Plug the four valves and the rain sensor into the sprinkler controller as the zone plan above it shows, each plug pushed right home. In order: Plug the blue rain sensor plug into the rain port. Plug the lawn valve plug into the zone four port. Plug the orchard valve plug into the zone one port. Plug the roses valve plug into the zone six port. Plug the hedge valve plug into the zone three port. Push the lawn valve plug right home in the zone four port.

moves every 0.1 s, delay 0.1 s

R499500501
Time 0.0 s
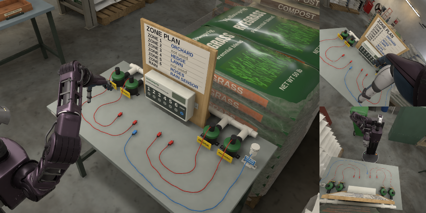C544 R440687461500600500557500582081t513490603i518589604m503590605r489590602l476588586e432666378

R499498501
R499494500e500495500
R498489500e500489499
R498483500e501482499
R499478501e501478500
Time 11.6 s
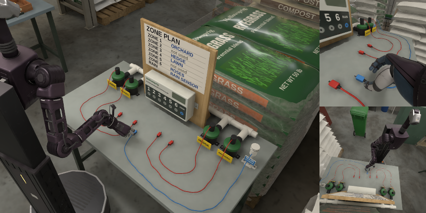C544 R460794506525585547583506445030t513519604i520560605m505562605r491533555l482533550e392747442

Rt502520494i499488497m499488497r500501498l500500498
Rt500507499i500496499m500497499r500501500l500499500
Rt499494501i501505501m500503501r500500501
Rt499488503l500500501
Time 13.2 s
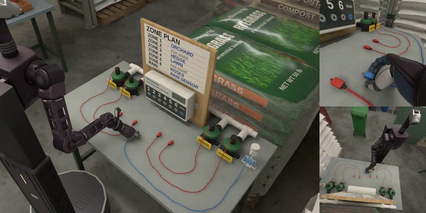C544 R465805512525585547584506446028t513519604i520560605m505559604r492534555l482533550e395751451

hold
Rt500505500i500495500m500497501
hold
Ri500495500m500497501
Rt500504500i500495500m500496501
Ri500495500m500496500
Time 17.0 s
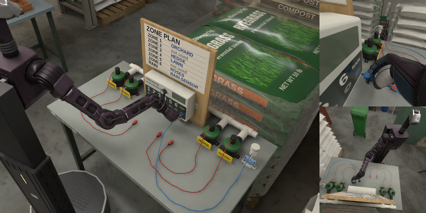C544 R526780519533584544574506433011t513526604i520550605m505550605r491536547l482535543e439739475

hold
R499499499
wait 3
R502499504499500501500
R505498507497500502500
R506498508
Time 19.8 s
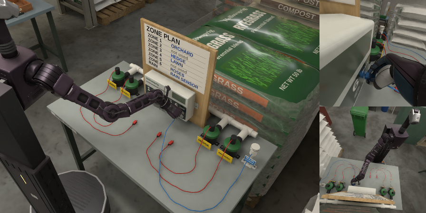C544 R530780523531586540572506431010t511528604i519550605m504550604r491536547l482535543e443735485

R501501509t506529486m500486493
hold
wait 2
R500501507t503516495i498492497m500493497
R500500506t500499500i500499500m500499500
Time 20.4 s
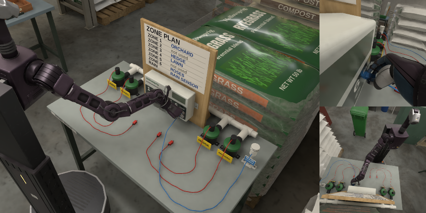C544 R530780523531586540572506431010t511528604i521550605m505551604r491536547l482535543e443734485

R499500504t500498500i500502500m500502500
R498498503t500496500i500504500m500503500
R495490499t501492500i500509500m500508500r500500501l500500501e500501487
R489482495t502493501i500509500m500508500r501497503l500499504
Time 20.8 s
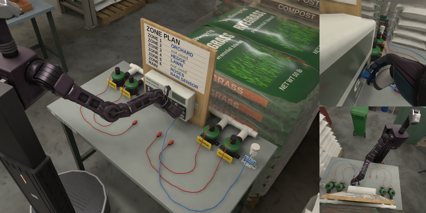C544 R530779524531586541573506432017t510525604i520554605m505555605r491536547l482535543e442735483

R477480493500498499500i500507500m500507500r500498505
R464484495501497500500i499502500m500501500r500499503
R453492501501496500500i499499500r500500502l501498503
R447500506500495500500m500498500r500500502l501499503
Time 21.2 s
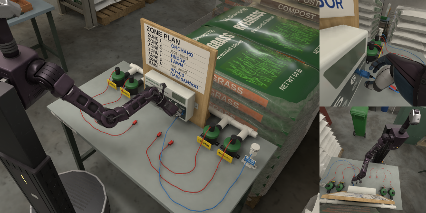C544 R520772522530585542575506434031t512518605i520561605m505562605r492534551l482534547e437740472

R445505509500495500500i500499500
R445505509500495500500r500500502e472515483
R445505509501495500500r500500502l500500501e472513484
R444505509501494500500e464516491
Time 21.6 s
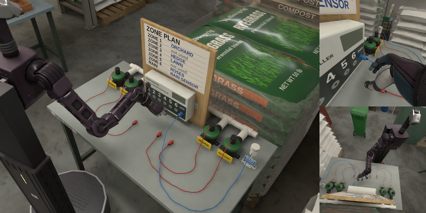C544 R499774525528585544579506439029t512518605i520560605m505560605r492533554l482533549e425746466

R444506509500494500500e455519499
R444509508500495500500r500500501e447520504
R448516505500496500500e448515500
R452524501e457508491
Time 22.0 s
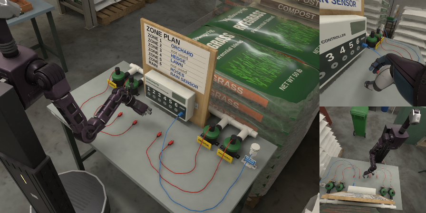C544 R478776528525585547583506445029t512518605i520560605m505560605r492533555l482532550e406754466

R460532496500499500500e467503485
R467536493
R475533493
R482525495
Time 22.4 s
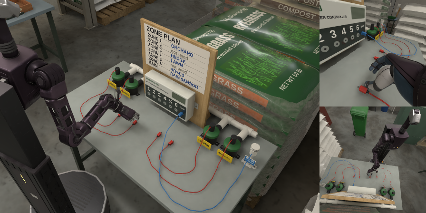C544 R463789526524585547584506446029t512518605i520560605m505560605r492533555l482532550e394754461

R490513498
R496505499
hold
hold
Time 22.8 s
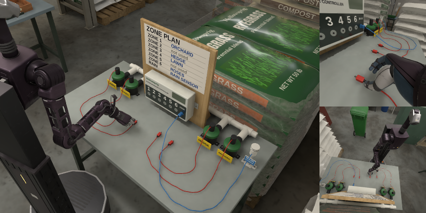C544 R459794525524585547584506446029t512518605i520560605m505560605r492533555l482532550e392754460

hold
hold
hold
R500500502
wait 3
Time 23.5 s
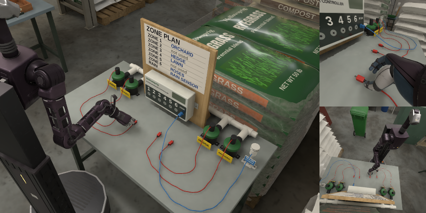C544 R459794525524585547584506446029t512518605i520560605m505560605r492533555l482532550e392754460

R503508505500499500500
R507516510e514500505
R510521513500499500500e522499505
R510521512500499500500e525498504
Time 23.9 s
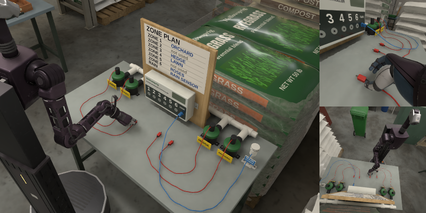C544 R461798527524585547584506447029t512518605i520560605m505560605r492533555l482532550e396754462

R507520509e521498503
R504516506e514499504
R501509503
hold
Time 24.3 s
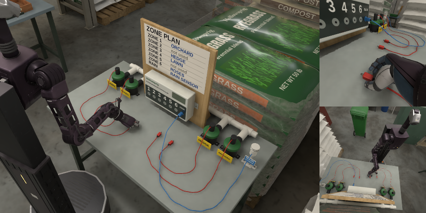C544 R464805531524585548585506447029t512518605i520560605m505560604r492533555l482532550e402754464

hold
Rt501506500i500495500m500497501
hold
Rt500506500i500495500m500496501
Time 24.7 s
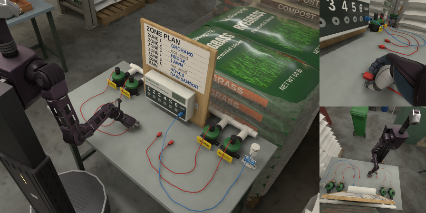C544 R464805531524585548585506447024t512521605i520557605m505559605r492533555l482532550e402754464

Rt500505500i500495500m500496500
Rt500505500i500495500m500495500
Rt500505500i500495500m500495500
Rt500500499i500499500
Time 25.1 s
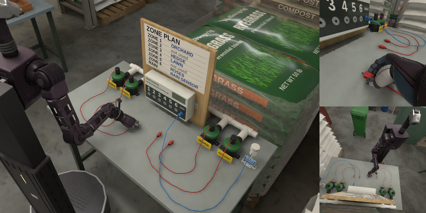C544 R464805531524585548585506447015t513526605i520553606m505554605r492533555l482532550e402754464

Rt500500499m500496500
Rt500508498i499495498m500498499
Rt502518495i499491497m499495498r500500498l500501498
Rt503526491i498487496m499492496l501500498
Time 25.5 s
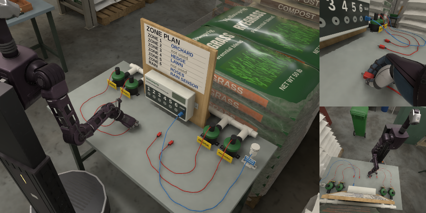C544 R464805531524585548585506447013t512527605i520551605m506552605r492533555l482533550e402754464

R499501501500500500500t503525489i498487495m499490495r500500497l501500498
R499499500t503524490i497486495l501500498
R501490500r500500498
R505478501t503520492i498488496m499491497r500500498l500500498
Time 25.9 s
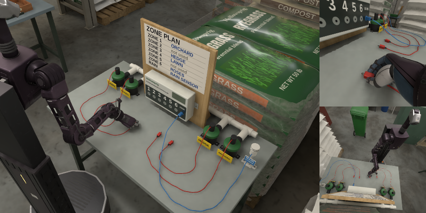C544 R464805531523585548585506447011t512529604i520551606m505552604r492533552l483533547e402754463

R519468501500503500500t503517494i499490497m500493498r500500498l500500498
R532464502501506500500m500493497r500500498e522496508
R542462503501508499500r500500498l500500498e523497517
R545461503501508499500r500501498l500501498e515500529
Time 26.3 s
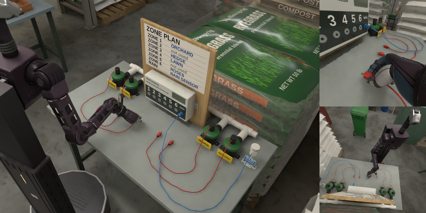C544 R473793531526584547582507443011t512528605i521551606m505553605r492533550l482533545e409753466

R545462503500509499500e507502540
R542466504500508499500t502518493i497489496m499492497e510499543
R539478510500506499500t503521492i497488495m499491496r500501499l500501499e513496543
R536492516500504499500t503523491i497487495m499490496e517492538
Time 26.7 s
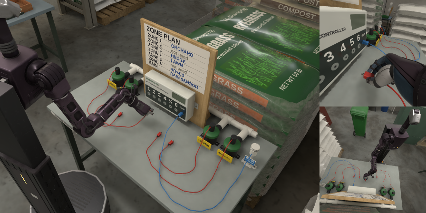C544 R491779532532584544575506435011t512528605i520551606m505552605r492534548l482534543e413753482

R529503519t504524490i498486495
R521507518r499501499
R511505511
R503502504
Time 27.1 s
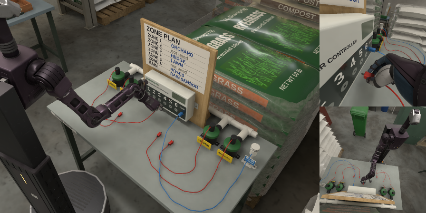C544 R502780539533584544574506433011t512529605i520551606m504552605r492535547l482535543e419749491

Rt503520492i498488495m500491496r500501500
Rt502517494i498490496m500493497
hold
hold
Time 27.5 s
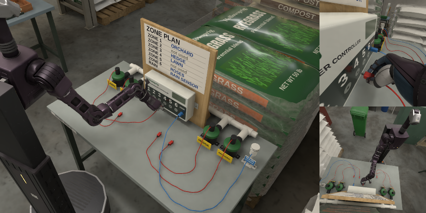C544 R502780539533584544574506433011t512528605i520551606m505552605r491536547l482535542e419749491

hold
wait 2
R501498503499500502500
R503497506497500503500
R505497508
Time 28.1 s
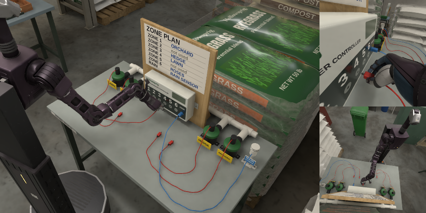C544 R503780540532584543574506433011t512528605i520551605m505552605r491536547l482535542e420748493

R504498507
R504499507500501500500
R503499507500502500500
R501500507t503519492i499489496m500492496
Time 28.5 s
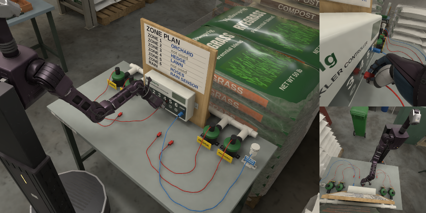C544 R505780542531586541573506432011t511528605i519551605m505552605r491536547l482535542e422747496

Rt505522492i499488496m500490496
Rt505524490i498487495m500489495
hold
hold
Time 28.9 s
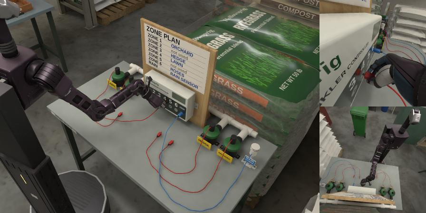C544 R505779543532586540572506431011t511529604i520551605m505552604r491536547l482535542e422746497

R502501507t506526488i498485494m500488494
R503501509t506527488i498484494
R503501509501500500500
Rm499488495
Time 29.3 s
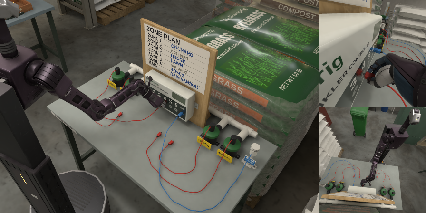C544 R505779543532586540572506431010t511529604i520551605m506552604r491536547l482535542e423746498

hold
hold
R501501508t508527487
R502501509t508530485i497483493m499486494
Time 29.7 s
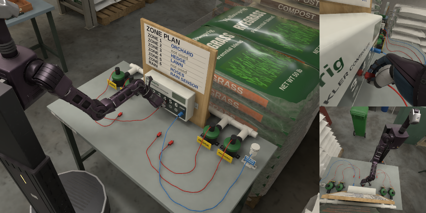C544 R505779543532586540572506430010t510529604i520551605m506552604r491536547l482535542e423746498

R502502511500500499500t509531484
R503502511
Rt506531484
R502502510501499500500
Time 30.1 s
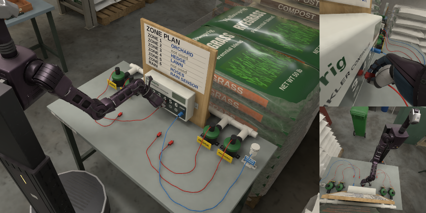C544 R505779543532586539571505430010t510529604i520551605m506552604r491536547l482535542e423745499

hold
hold
R500501508
hold
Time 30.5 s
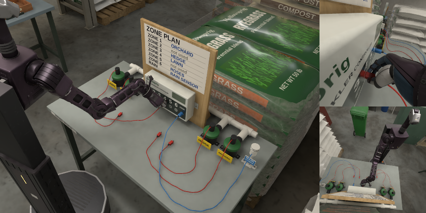C544 R506780544532586540571506430010t510530604i520551605m506553604r491536547l482535542e423745499

Rt505524489i497487495m499489495
R500501506t502508498i499495499m499496499
R500500504t500499500i500501500m500501500
R499500502t500497500i501503500m500503500
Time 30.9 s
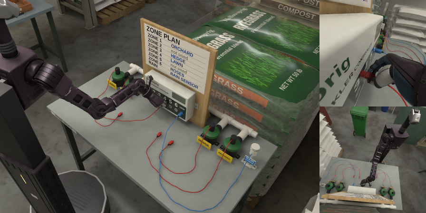C544 R506780544532586540571506430012t509529604i520552606m506554605r491536547l482535542e423745499

R498498499t501495500i500504500m501504500
R494489494t502489500i500507499m500509500r500498502l500500502
R490481487500499500500t502492500i500506499r500497503l500499503e488507495
R489481472501496500500t502495500i500503499m499502500r500499505l501498505e485512482
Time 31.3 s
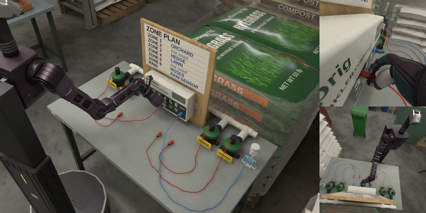C544 R505777544532586540572506430026t510521604i520558605m506561605r492535548l482535543e421747497

R491489457501493500500i500501500m499497500r500500504l500499503e486514464
R494499446501490499500r500500503e490512448
R496506442501489499500t501500500l500500501e490508441
R495515443500489499500r500500502l500500501
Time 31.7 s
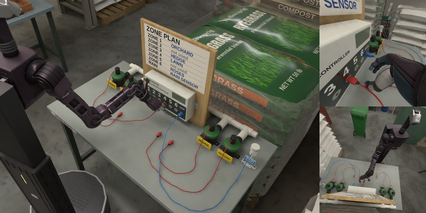C544 R502774526528585544578506438029t512519604i520560605m505560605r492534553l482533547e416752480

R492523447500491499500i500499500
R488533456500494500500r500500502l500500501
R486539466l501500501
R487537476l501500501
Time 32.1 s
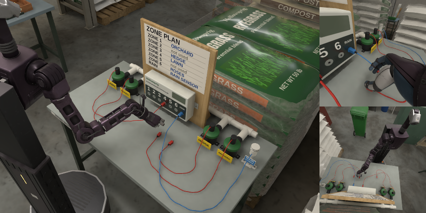C544 R499784507523585548585506447029t513519604i520559605m505560605r492534555l482533548e408752463

R490529483
R494516492l500500501
R497506497
hold
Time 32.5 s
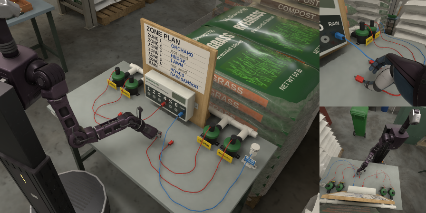C544 R495794501523585548585506447028t513519604i520559605m505560605r492534555l482533550e405753461

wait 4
R500499501
hold
R500500501
R500500501
hold
hold
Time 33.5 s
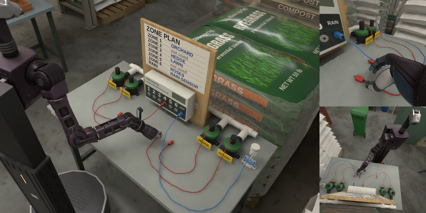C544 R496794501523585548584506447028t513519604i520559605m505560605r492534555l482533550e405753461

R503507506
R507516512500499499500
R509521516
R509521516500499500500
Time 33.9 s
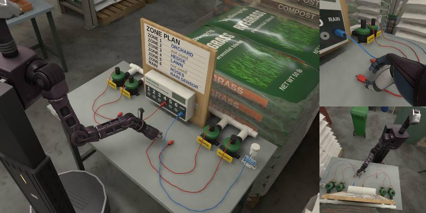C544 R498799504524585548585506448028t513519604i520559605m505560605r492534555l482533550e407753465

R507519511e512499511
R504516507
R501510503
hold
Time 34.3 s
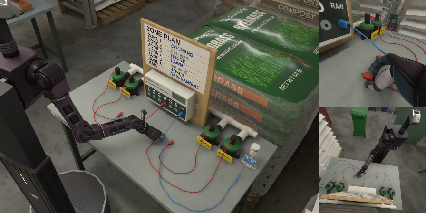C544 R500805508523585548585506448028t513519604i520559605m505559604r492534555l482533550e411753469

Rm500501501
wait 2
Rt500504500i500496500m500497501
hold
Rt500504500i500496500m500496501
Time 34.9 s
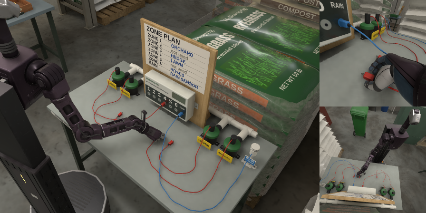C544 R500805508523585548585506448025t513520604i520557605m505558605r492534555l482533550e411753469

Rt500504500i500496500m500496500
Rt500504500i500496500m500496500
Ri500496500m500495500
Rt500504500i500496500
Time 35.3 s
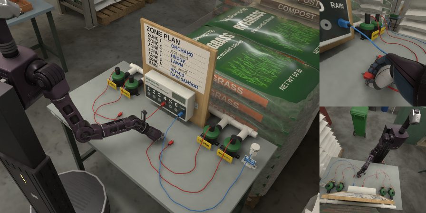C544 R501805508523585548585506448016t513525604i520553605m506554605r492534555l482533550e411753469

Rt500499500i499500500m500496500
Rt500503499i499498499m500499499
Rt501512496i499494498m499495498r500500498l500500499
Rt502521492i499490496m499492496l500500498
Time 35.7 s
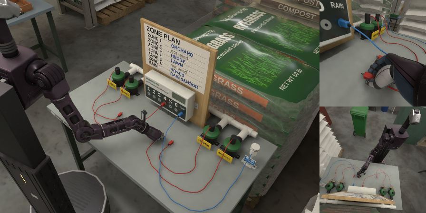C544 R501805508523585548585506448014t513525604i520551605m506551605r492534555l482533550e411753469

Rt502523491i498489496m499490496r500500497l501500498
R498495500l501501498
R498485501t503521492r500500498l501501498
R496470502500501500500t502517494i499491497m500492497r500500498l500500498
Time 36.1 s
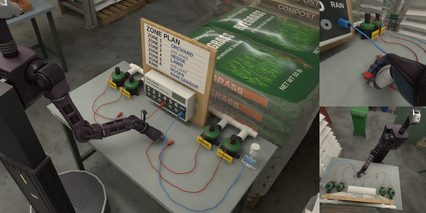C544 R500804508523585548585506448011t512528604i520551605m505551605r492534552l482534547e410753468

R492459503500504499500t502514495i499492497m500493497r500500498l500500498
R486453507501506499500t502515495r500500498l500500498e489502499
R482452513501507500500t502518494i498491497m499491496r500500498e494501498
R478460524501506500500t503520492i498490496r500501498l500500498e496501506
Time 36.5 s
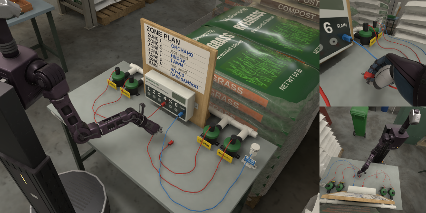C544 R497788509526584547582506443011t512527604i520551605m506551605r492534550l482534545e407754467

R475472535500505500500t503521491i498489496m499490495l500501498e493504521
R473484545500504500500t503521492r500501499e489505534
R473491550500504500500t503520492r500501499e488504539
R474494550500504499500t502517494i499490497m499492496e484502543
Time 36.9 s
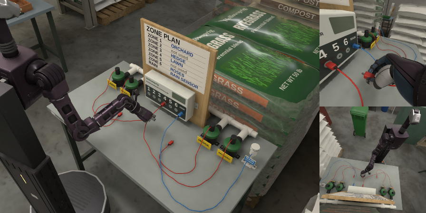C544 R487778523529584545578506438011t513528604i519551605m505551605r492535548l482535543e403755478

R473495550500503499500t502514495i499492497m500493497e482500544
R474495549500503500500r499501499e486497540
R477496547501503500500i499492497m500493497e495495532
R486499543t501514495e505494526
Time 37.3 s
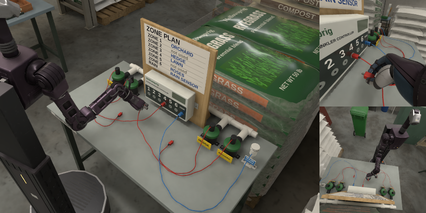C544 R477776542532584544575506434011t513527604i519551605m506551605r491536547l482535543e398754494

R497505539500501500500e511493524
R506508533e514492524
R509509527t502515495e513491521
R508507518t502517494i499491497m499492496
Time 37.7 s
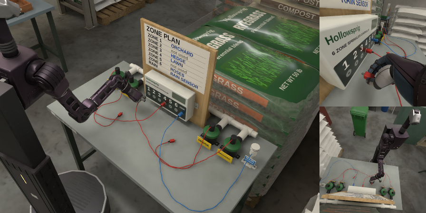C544 R477779557533584544574506433011t512527604i520551605m506551605r491536547l482535543e402751503

Rt502520493i499489497m499490496
Rt502517494i499491497m499492496
Rt502514495i498493497m500493497
hold
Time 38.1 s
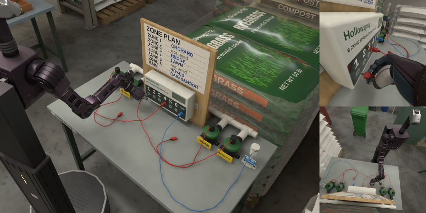C544 R479780560533584544574506433011t512527604i520551605m505551605r491536547l482535543e403750505

hold
Ri499492498
hold
hold
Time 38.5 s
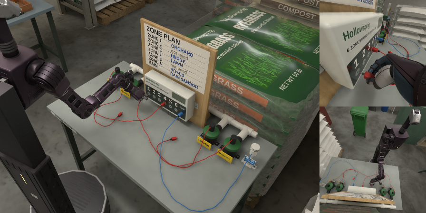C544 R479780560533584544574506433011t513527604i519551605m506551605r491536547l482535543e403750504

hold
hold
R501499503
R504499506
R506498507
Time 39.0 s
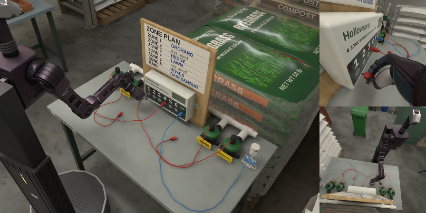C544 R479780561532584544574506433011t513527604i520551605m506551605r491536547l482535543e404750506

R505499506
R504499507
R503500507500501500500
R502500506t503516494i499491496m499492496
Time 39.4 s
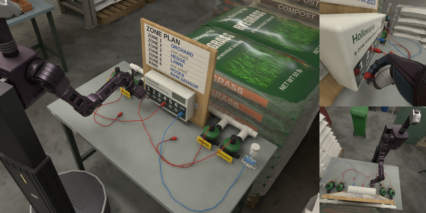C544 R481780563533584544574506433011t512527604i520551605m506551605r491536547l482535543e406748508

R501500505500501500500t504519493i499490496m499491496
Rt505521492i499489496m499490495
Ri498490496
hold
